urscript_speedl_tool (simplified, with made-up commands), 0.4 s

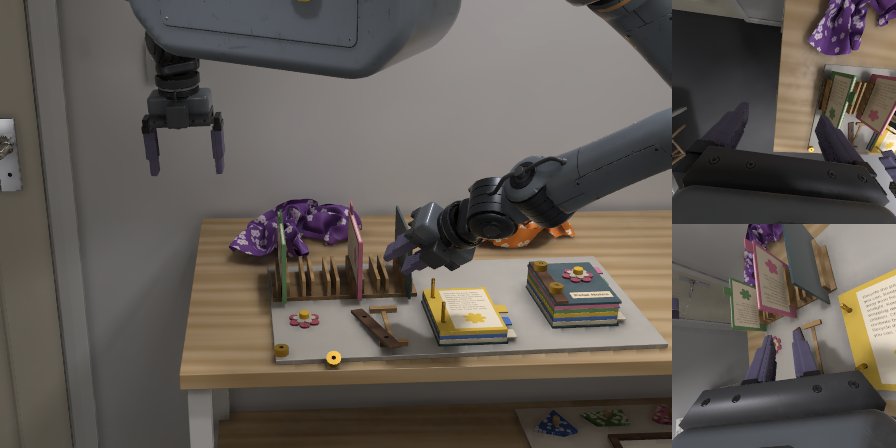R 105 606 1358, -56 61 56, 77 63 9, 26. L -235 505 1491, 5 100 5, 100 -5 -1, 94. Base. Camera 731, 0 38 93, 100 -1 0

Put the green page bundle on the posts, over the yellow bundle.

right: speedl(in_tool([0.032, -0.211, 0.137, -0.78, 0.01, -0.63]), a=5)
right: rq_move(184)
left: speedl(in_tool([0.000, 0.000, 0.000, 0.00, 0.00, 0.00]), a=5)
left: rq_move(0)
set_base([0.000, 0.000, 0.000])
